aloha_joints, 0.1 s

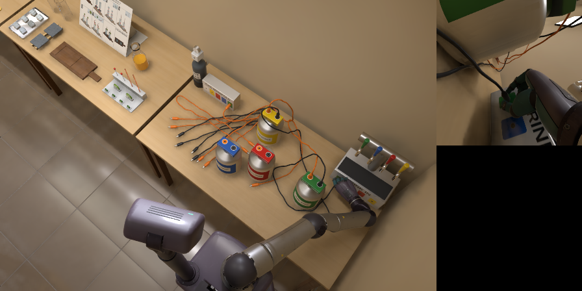R joints 19 107 -40 22 -58 -88 23, 724 -91 836, 59 41 -69, -1 86 50, 10, tips 16 30 124, 16 64 126, 7 45 64, -10 43 56, -22 41 51. Torso joints 815. Base. Camera -78 -83 2588, 31 29 -91, 63 -77 -4
[0.329, 1.875, -0.697, 0.387, -1.020, -1.532, 0.409, 0.10, 0.016, 0.030, 0.124, 0.016, 0.064, 0.126, 0.007, 0.045, 0.064, -0.010, 0.043, 0.056, -0.022, 0.041, 0.051, 0.815, 0.000, 0.000, 0.000]

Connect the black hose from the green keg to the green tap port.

[0.285, 1.789, -0.697, 0.575, -1.021, -1.598, 0.345, 0.13, 0.015, 0.028, 0.124, 0.016, 0.066, 0.125, 0.007, 0.044, 0.071, -0.010, 0.042, 0.061, -0.021, 0.040, 0.056, 0.815, 0.000, 0.000, 0.000]
